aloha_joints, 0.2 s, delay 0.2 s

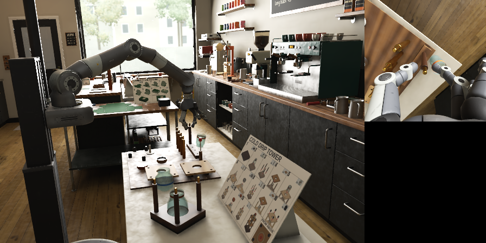R joints -25 64 -13 63 -1 61 -33, 740 219 931, 3 2 -100, 90 44 4, 35, tips 0 -31 175, 30 124 157, 0 27 178, -30 125 157. Torso joints 885. Base. Camera 119 -1527 1427, 30 92 -25, 95 -32 -4
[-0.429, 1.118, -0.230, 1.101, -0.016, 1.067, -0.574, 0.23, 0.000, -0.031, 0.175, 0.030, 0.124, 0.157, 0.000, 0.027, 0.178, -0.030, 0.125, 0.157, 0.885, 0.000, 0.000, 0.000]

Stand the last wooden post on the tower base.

[-0.427, 1.131, -0.226, 1.101, -0.010, 1.047, -0.568, 0.14, 0.000, -0.026, 0.175, 0.030, 0.124, 0.157, 0.000, 0.020, 0.178, -0.030, 0.125, 0.157, 0.886, 0.000, 0.000, 0.000]
